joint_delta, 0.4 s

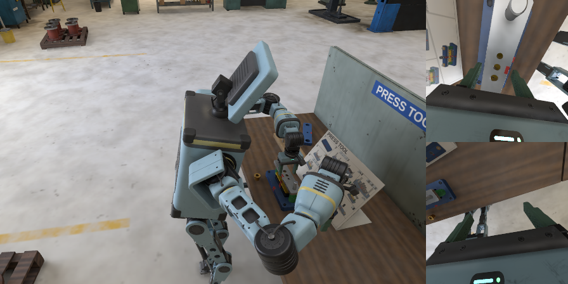R joints 131 73 -101 122 107 -100 50, 345 -350 315, 0 1 -100, 0 -100 -1, 110. L joints 95 23 -93 109 83 -87 2, 382 54 132, 0 1 -100, -99 -10 -1, 65. Torso joints 505. Base. Camera -54 -941 1087, 5 80 -60, 100 -6 0

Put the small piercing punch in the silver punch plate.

R500500500500500500500500 L531620517580535483458500 B500500500
